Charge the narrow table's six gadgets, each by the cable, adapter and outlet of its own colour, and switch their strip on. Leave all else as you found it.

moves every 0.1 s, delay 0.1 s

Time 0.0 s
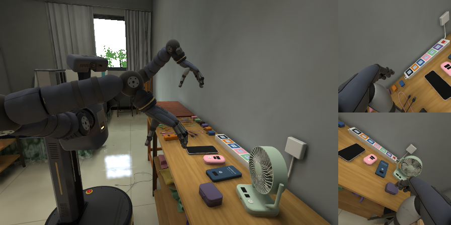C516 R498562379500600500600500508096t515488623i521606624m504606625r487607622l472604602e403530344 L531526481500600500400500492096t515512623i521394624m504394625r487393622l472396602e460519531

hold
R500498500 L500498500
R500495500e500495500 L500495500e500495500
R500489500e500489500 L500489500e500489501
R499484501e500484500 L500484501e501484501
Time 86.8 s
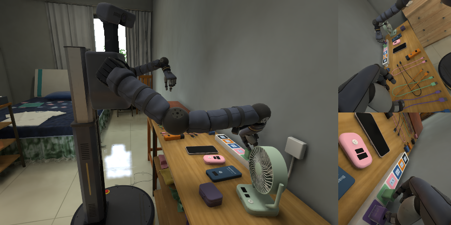C516 R596588420542590495481514597022t515520624i514572626m507543574r490540566l479539559e508545384 L505546566505600501454501589027t515482624i515424625m507456574r490460566l479461559e426521618

R496466502499501504500 L538531518503506490500
R481457506501503505500i501503500 L535532520503506490500
R463462507503505507500i499491499 L534531520503505490500
R454471507503506508500i499488499e478496471 L536531519503505490500
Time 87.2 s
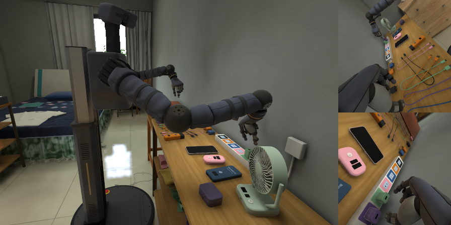C516 R588574422535594495484512598027t515520624i516583627m507543574r490540566l479539559e506541379 L522560575518598504462504593027t515482624i515424625m507456574r490460566l479461559e432529616

R453474507504506508500 L538532518504506490500
R452476509504506509500i500495499 L538533518504506489500e518516492
R452475510503506509500 L537533519504505489500
R451474510503506509500 L536531520504505490500
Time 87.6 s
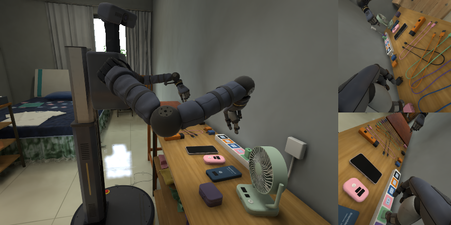C516 R570564424525597496491506599023t515520624i515573625m507543574r490540566l479539559e499540370 L536572582531595506470504595027t515482624i515424625m507456574r490460566l479461559e439535613

R451474509503506509500 L536532520504505490500
R452474508503506509500 L537532519505505490500
R452474509503506509500 L534531517505504491500
R452474509503507509500 L524527512504503493500
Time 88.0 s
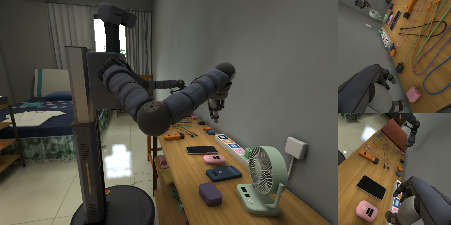C516 R549553428513599497499503600022t515520624i515573625m507543574r490540566l479539559e491535361 L552585590544589509478501597027t515482624i515425625m507456574r490460566l479461559e449543607

R453475509502506509500e482480483 L513523507
R458478508502505508500e484482486 L505513503501500498500
R467483506502504506500
R482491503
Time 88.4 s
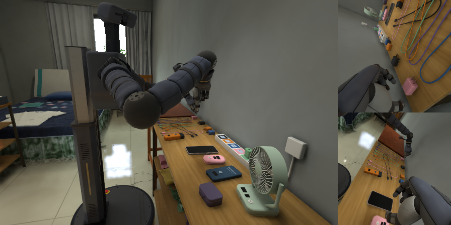C516 R528543432501600499508500600022t515520624i515573625m507543574r490540566l479539559e482527353 L557593593549586510480500598027t515482624i515425625m507456574r490460566l479461559e455547602

R495497501500501502500 L500500500
hold
hold
hold
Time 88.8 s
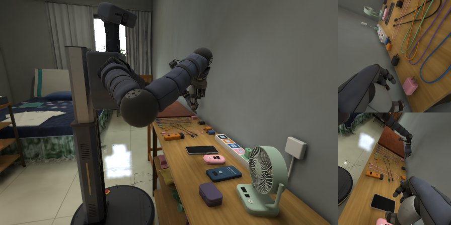C516 R527542432499600499509501600022t515520624i515573625m507543574r490540566l479539559e482526353 L558593593549586510479500598027t515482624i515425625m507456574r490460566l479461559e455547602

hold
hold
L500499500
hold
hold
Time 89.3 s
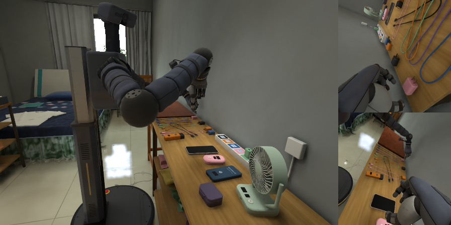C516 R527542432499600499509501600022t515520624i515573625m507543574r490540566l479539559e482526353 L557593593549586510479500598027t515482624i515425625m507456574r490460566l479461559e455547603

hold
L499514500500503500500
L498527499500505500500
L499529498
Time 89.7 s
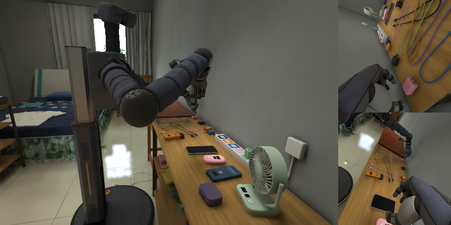C516 R527542432500600499509501600022t515520624i515573625m507543574r490540566l479539559e482526353 L557595593549586510481500598027t515482624i515425625m507456574r490460566l479461559e455547602

L500521499
L500511499
L499504500500500500500
hold
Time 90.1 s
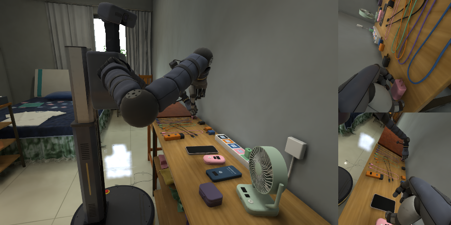C516 R527542432499600499509501600022t515520624i515573625m507543574r490540566l479539559e482526353 L557604592549587508484500599027t515482624i515424625m507456574r490460566l479461559e456551599

hold
Rt500497500i500504500 L500500500t499496500i500504500
Lt499495500i500505500
Lt500495500i500505500
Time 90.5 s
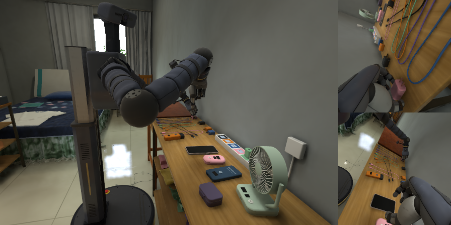C516 R527542432499600499509501600024t515519624i515574625m507543574r490540566l479539559e482526353 L557604592550586508484500599024t515481624i515426625m507456574r490460566l479461559e456551599

Lt500496500i500505500
Lt500496500i500505500
Lt500499500i500502500
Lt501492498i501508498m500500499r500500499
Lt501484496i502516496m500500497r500500497l500500498
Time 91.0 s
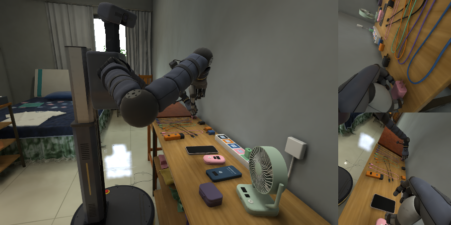C516 R527542432499600499509501600027t515517624i515577625m507543574r490540566l479539559e482526353 L557604592550586508484500599019t515477625i515430626m507456574r490460566l479461559e456551599

R500501503 L500498500t502477493i503522493l501500497
R503504515501501502500 L500490500m500500497r500500497
R508507529502501505500 L498480497500501499500t502477493i503522493m500500497r500500497l501499497
R511510541502502507500 L493477482499504495500i504522493m500500497r500500497
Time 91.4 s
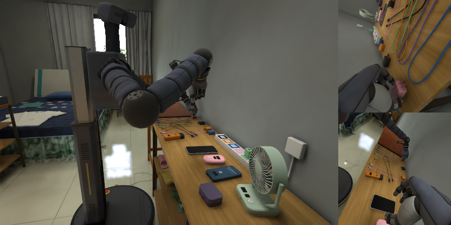C516 R527543434498600500510500600027t515517624i515577625m507543574r490540566l479539559e484528355 L557603592550586508484500599016t515475624i515432625m507456571r490460563l479461557e456551599

R512512547502502508500 L487479466498507492500m500500497r500500497l500500498e477499512
R512512549502502508500 L483481457497508489500m500500497r500500497l500500498
R512512549502502508500 L481483453497509488500
R512513549502503508500 L481486451498509488500m500500497r500499498l500499498
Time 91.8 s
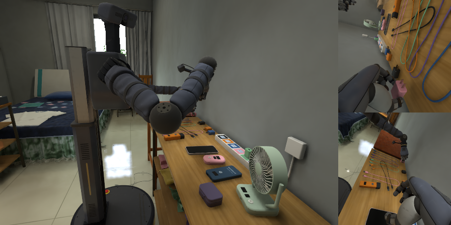C516 R532548456485599503513499599027t515517624i515577625m507543574r490540566l479539559e503540375 L552592577561579501494504600016t515475624i516432625m507456567r491460559l479461554e445551604

R512513548502503508500 L482487451499508488500
R513513548502502508500 L482487450499508487500m500500497r499499498
R513512549502502508500 L481487450499508487500
R512513549502503508500 L481487451499508487500m500499498r499499499l500499499e489504499
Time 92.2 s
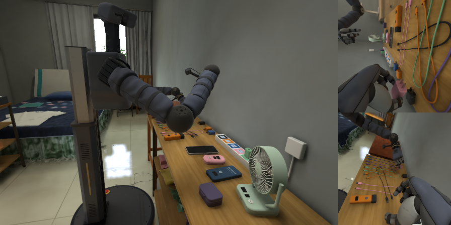C516 R537553475474596506516498599027t515517624i515577625m507543574r490540566l479539559e511544388 L546587558573568493505505600016t515475624i516432625m507456565r490459558l479460552e438553605

R512513548502503508500 L482486451499508487500
R512513548502502508500 L482487451500507487500
R512513548501502508500 L482488452500507487500r500498499
R512513548501503508500 L484489459500506489500
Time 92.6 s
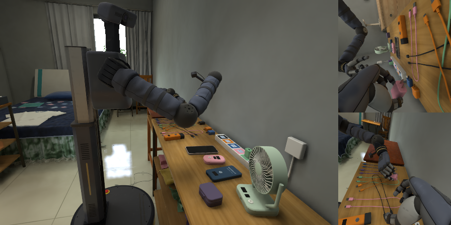C516 R541558496462592509519499598027t515517624i515577625m507543574r490540566l479539559e517546407 L538581537583553484517503599016t515475624i516432625m507455563r490458557l478459551e435555604

R512513547502503507500 L488491468500504491500
R511511540502502506500 L493495482500502495500
R508508530501502505500
R505504516 L500499499
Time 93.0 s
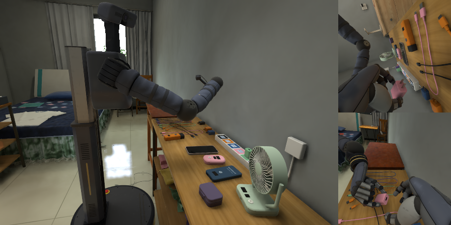C516 R545563516452587511522500598027t515517624i515577625m507543574r490540566l479539559e520546426 L533577523588542480523500597016t515475624i516432625m507455563r490457556l478459551e434559601

R502501505
hold
hold
hold
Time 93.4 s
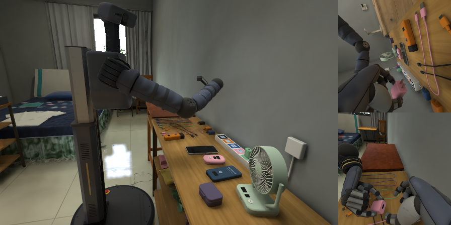C516 R546565520450586512523500597027t515517624i515577625m507543574r490540566l479539559e520545430 L533576523588542479523500597016t515475624i516432625m507455563r490457556l478459551e434559601

hold
hold
L501501500t503478494
hold
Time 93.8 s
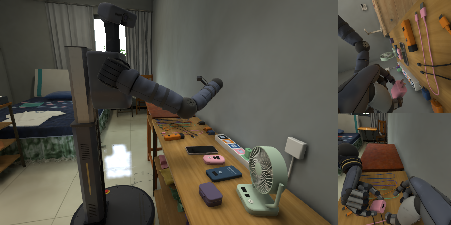C516 R546565520450586512523500597027t515517624i515577625m507543574r490540566l479539559e520545430 L534577523588542479523500597016t515475624i516432625m507455563r490457556l478459551e434559601

L500500500
hold
hold
R493510502
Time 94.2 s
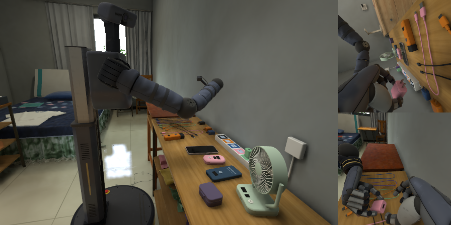C516 R546565520450586512523500597027t515517624i515577625m507543574r490540566l479539559e520545430 L534577523588542479523500597017t516475624i516432625m507455563r490457556l478459551e434559601

R487521504500499500500
R486523504
R489518503
R493510501
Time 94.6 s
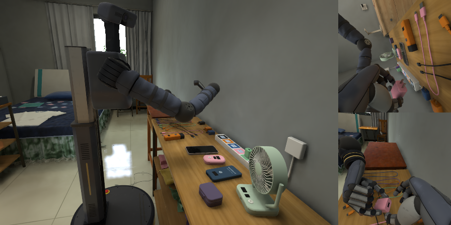C516 R542572521450586512522500597027t515517624i515577625m507543574r490540566l479539559e518549430 L534577523588542479523500597017t516475624i516432625m507455563r490457556l478459551e434559601

R498503500
hold
R500500500
Rt500505500i500497500
Ri500496500
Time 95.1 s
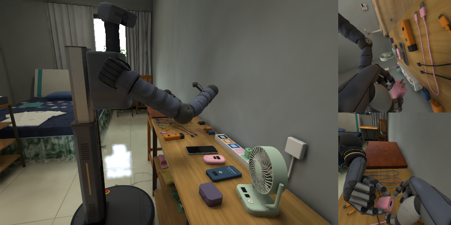C516 R541574521450586512522500597026t515518624i515576625m507543574r490540566l479539559e517551429 L534577523588542479523500597017t516475624i516432625m507455563r490457556l478459551e434559601

Rt500505500i500496500
Rt500504500i500496500
Rt500504500i500496500
Ri500496500
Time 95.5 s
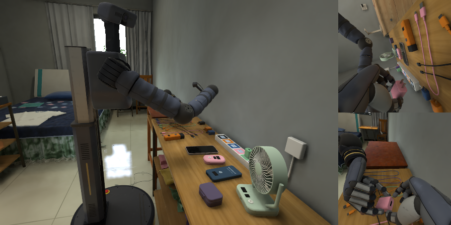C516 R541574521450586512522500597018t515524624i515571625m507543574r490540566l479539559e517551429 L534577523588542479523500597017t516475624i516432625m507455563r490457556l478459551e434559601

Rt500501500i500496500
Rt500499500i500496500
Ri500496500
Rt500501500i499500500
Rt500508498i500494498m500500499r500500499l500500499
Rt501509498i501493498m500500498r500500498l500500498
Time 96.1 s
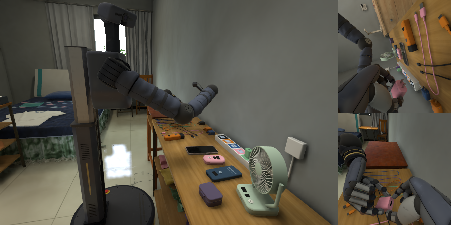C516 R541574521450586512522500597017t515524624i515568625m507543574r490540566l479539559e517551429 L534577523588542479523500597017t516475624i516432625m507455563r490457556l478459551e434559601

Rr500500497
Rm500501498l501501498
Rt500506499
Rt500504500i500497500m500500499l500500499
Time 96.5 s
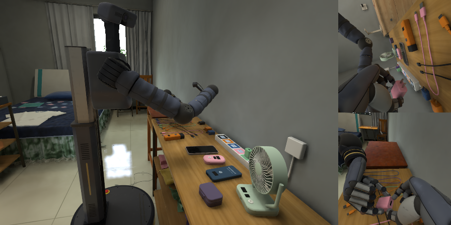C516 R541574521450586512522500597012t515527624i516564624m507543572r490540563l479539557e517551429 L534577523588542479523500597017t516475624i516432625m507455563r490457556l478459551e434559601

Rt500501500i500499500m500499500l500499500
Rt500499500i500501500m500499501r500500501l500499501
Rt500498500i500503500l500500501
Rt500497500i500504500
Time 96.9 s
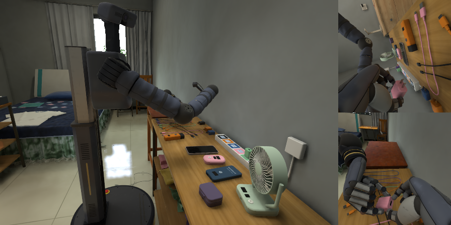C516 R541574521450586512522500597013t515526624i516564625m507543571r490540563l479539557e517551429 L534577523588542479523500597017t516475624i516432625m507455563r490457556l478459551e434559601

Rt500496500i500505500
Rt501492500i500509500m500500501r500500501l500500501
Rt500494500m500501502
Rr500500502l500500502
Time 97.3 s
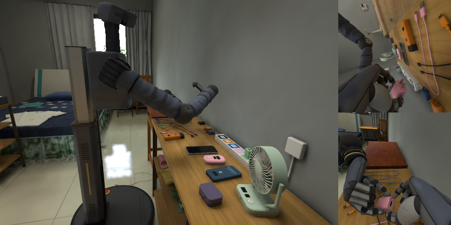C516 R541574521450586512522500597020t515521624i516570625m507543572r491540564l478539558e517551429 L534577523588542479523500597017t516475624i516432625m507455563r490457556l478459551e434559601

Rt500498500i500503500
hold
R500501500
R499502500501498501500
R497504501502496503500
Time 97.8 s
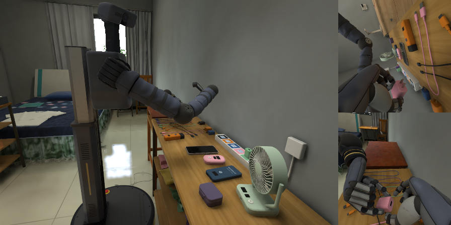C516 R541574521450586512522500597028t515517624i516576625m507544574r490540566l478539560e517551429 L534577523588542479523500597017t516475624i516432625m507455563r490457556l478459551e434559601

R497504501502496504500
R498504500502496503500
R499502500
R499501500
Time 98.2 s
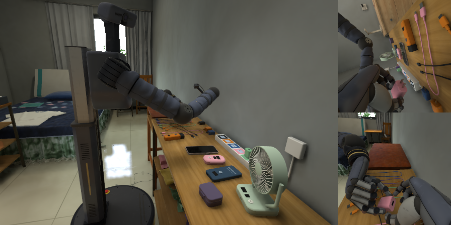C516 R540576522445583511517498599028t515517624i516577625m507544574r490540566l478539560e516552431 L534577523588542479523500597017t516475624i516432625m507455563r490457556l478459551e434559601

hold
hold
Rt500505500i500498500
Ri500497500
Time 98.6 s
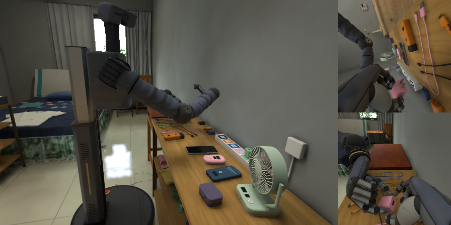C516 R539576522445583511516498599027t515518624i516576625m507544574r490540566l478539560e516552431 L534577523588542479523500597017t516475624i516432625m507455563r490457556l478459551e434559601

hold
Rt500504500i500497500
Ri500496500
Rt500503500
Rt500498500
Rt500498500i500496500
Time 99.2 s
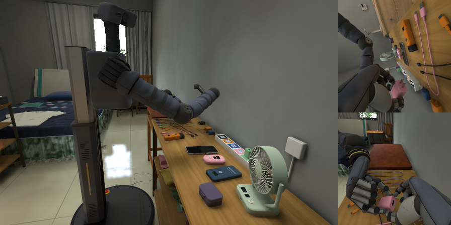C516 R539576522445583511516498599021t515523624i515574625m507544574r490540566l478539560e516552431 L534577523588542479523500597016t516475624i516432625m507455563r490457556l478459551e434559601

hold
Lt500478493
Ri500495500
hold
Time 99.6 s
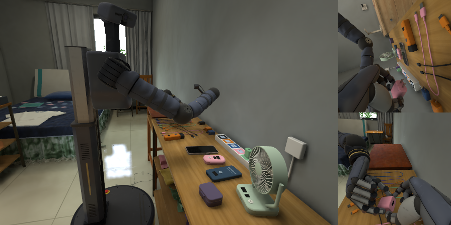C516 R539576522445583511516498599022t515521624i515572625m507544574r490540566l478539560e516552431 L534577523588542479523500597016t516475624i516432625m507455563r490457556l478459551e434559601

Ri500495500
Ri500494500
Ri500493500
Ri501493499
Ri501491499
Ri501491499
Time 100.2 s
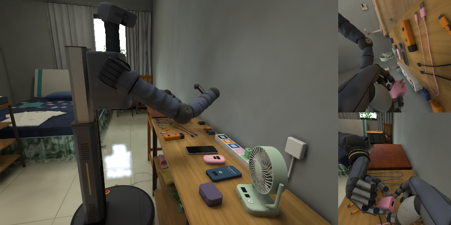C516 R540576522445583511516498599021t515521624i514569626m507544574r490540566l478539560e516552431 L534577523588542479523500597016t516474624i516431625m507455563r490457556l478459551e434559601

hold
Rt501519496i503480494m500500499r500500499l501500499
Rt503539486i507463482m500500497r500500497l501500497
Rt506551474i511452468
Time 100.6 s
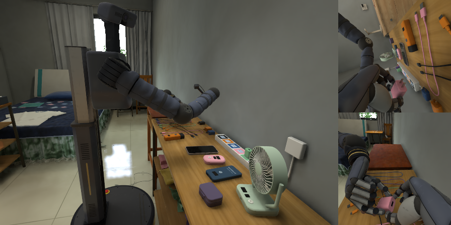C516 R540576522445583511517498599018t515521624i515566626m507544574r490540566l478539560e516552431 L534577522588542479523500597016t516474624i516431625m507455563r490457556l478459551e434559601

Ri511453469m500500497r500500497
Rt506550474i511451468m500500497r500500497l501500498
Rt506547476i512449468m500500497l501500498
Rt506545477m500500497r499500497l500500498
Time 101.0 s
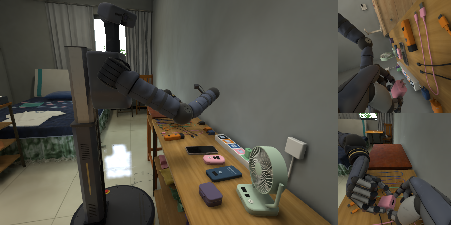C516 R540576521445583511516498599014t515527623i515569625m507544570r491540562l479539557e516552431 L534577523588542480523500597016t516474624i516431625m507455563r490457556l478459551e434559601

Ri512446467m500500497r499500497l500500498
R500499500 Lt501483496i502518495
R506494496500499499500m500500497r500501497l500501498 Lt500494499i500506499
R512490490501498496500e507490493 L498499499t500501500i500499500
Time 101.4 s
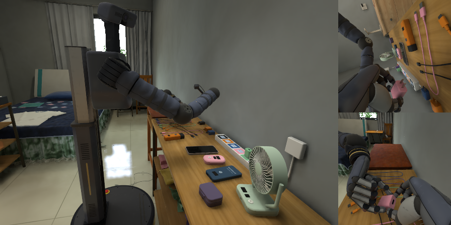C516 R540576521445583511516498599013t516528623i514570625m507544566r490540559l479539554e516552431 L534577523588542480523500597017t515475624i515432625m507455563r490457556l478459551e434559601

R520491476501498491500t505542478i513444466m500500497l500501498 L490497501t501502500i501498500
R526494462502497486500 L480493505500500501500t501504500i501498500
R527496455502496484500t503538479i513441465m500501499r500501499l500501499 L477487509498499506500t501505500i501498500
R526499454501495483500 L477484511497497512500t500506500i500495500m500501505r500502503l500500503
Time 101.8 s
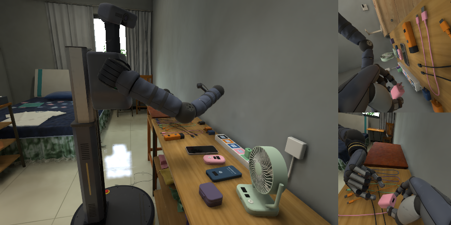C516 R548573512455589511512494599012t517532623i514573625m507544563r490541557l478541552e518549424 L530575524588542479523500597020t516477624i516429625m507455563r490457556l478459551e431557603

R527500454501495483500 L482483515496495516500m500501506l500501503
R527501454501495484500t502539479r500502499 L487483519496494517500i499497500m500500506r500502507l501502506
R527500454501495484500 L489482520496494518500m499500506r500500504
R526500454500495483500 L489482519496494518500m499500505r500501503l500500503
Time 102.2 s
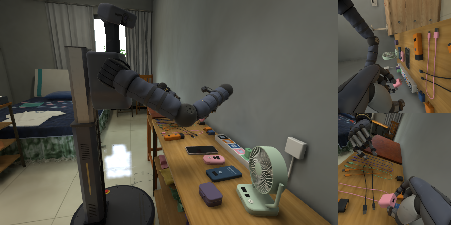C516 R560573493478597511503490599012t517531623i514573625m507545563r490542556l478541551e517548411 L522568530579559482515510598027t515482624i516424625m507456568r490459560l478460554e427547610

R526500454500495483500 L490482519496493517500m500501504r500500502l500500502
R526501454499495483500 L490483520497492517500r500500502l500500502
R527501455499495483500e493493475 L490483520498492517500m500500501r500500502
R527501455499495483500 L490483520498492517500m500500501r500500502
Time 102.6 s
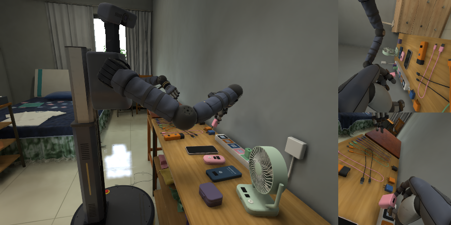C516 R574574471505599510492491599012t516532623i514573625m507545563r490543556l478541551e514545397 L516561540561578486499518598028t515483624i515424626m507457573r490459564l478461559e424535615

R527501454498495483500 L490483520498491517500
R526503454498495483500 L489483520499491517500
R526504456498495483500 L490483520500491517500
R524508459497495485500 L490483520500491517500
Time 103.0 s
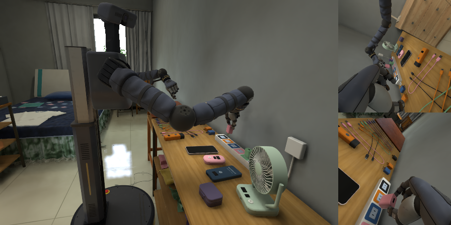C516 R587574451529595509483495598012t516532623i514573625m507545563r490543556l478541551e511544389 L510554548541591490482518597028t516483624i515424626m506457574r490459565l478461559e423527617

R516517472498497490500 L490483520500490517500
R508524487 L490484519501490517500
R503523497 L490484520502490516500
R500518500 L491484519503490516500
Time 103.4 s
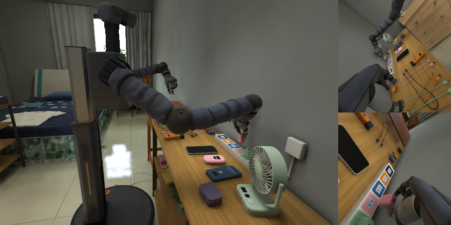C516 R593582441540591509479499598012t516532623i514573625m507545563r490543556l478541551e509546388 L505547557518598495464511593028t516483624i515424626m506457574r490459565l478461559e423523617

R499510501 L492487517503491514500
L493490512502493510500
L496494507501497506500
L499498503501499502500
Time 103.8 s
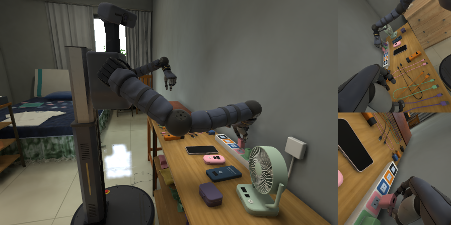C516 R593586441540591509479500598012t516532623i514573625m507545563r490543556l478541551e509547388 L501542563501600499452501588028t516483624i515424626m506457574r490459565l478461559e426522617

L500500500
hold
hold
hold
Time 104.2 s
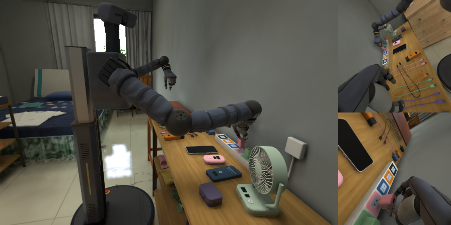C516 R593586441540591509479500598012t516532623i514573625m507545563r490543556l478541551e509547388 L501541564500600500452500588028t516483624i515424626m506457574r490459565l478461559e426522617

R499503499
R499506499t503538480i513441464
R499506499
R499504500
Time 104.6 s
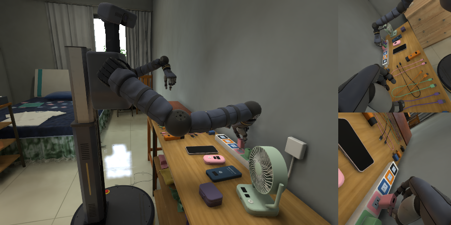C516 R593587441540591509479500598012t515532623i514573625m507545563r490543556l478541551e509548388 L501541564500600500452500588028t516483624i515424626m506457574r490459565l478461559e426522617

R500503500
R500502499
R500501497
R501501496
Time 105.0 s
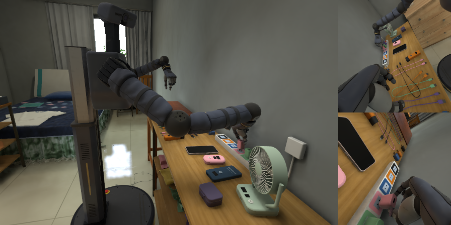C516 R593588441540591509479500598012t514532623i514574625m507545563r490543556l478541551e509548388 L501541564500600500452500588028t516483624i515424626m506457574r490459565l478461559e426522617

R501501496
R501500497
R500500499
R500501501
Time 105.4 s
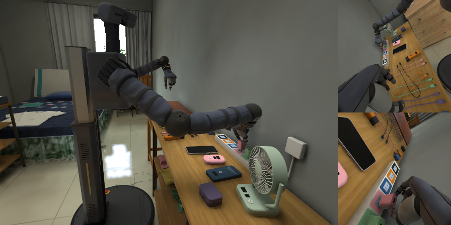C516 R593588440540591509479499598012t514532623i514574624m507545563r490543556l478541551e508548388 L501542564500600500452500588028t516483624i515424626m506457574r490459565l478461559e426522617

R500502501
R500503500
R500502500
R500501500
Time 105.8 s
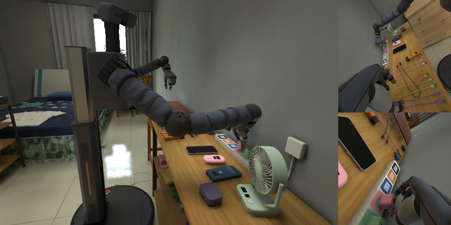C516 R593589440540591509479499598012t514532623i514574624m507545563r490543556l478541551e508549389 L501541564500600500452500588028t516483624i515424626m506457574r490459565l478461559e426522617

hold
hold
R500504499
R500508499
R500511498
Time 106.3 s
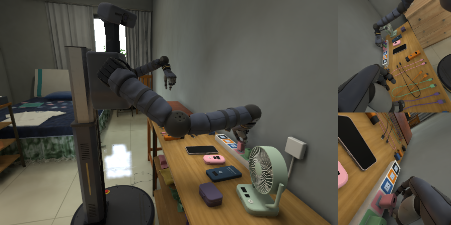C516 R593590440540591509479499598012t513532622i514574624m507545563r490543556l478541551e508549389 L501541564500600500452500588028t516483624i515424626m506457574r490459565l478461559e426522617

R499512497500500500500
R500510498
Rt508537480i513440466
hold
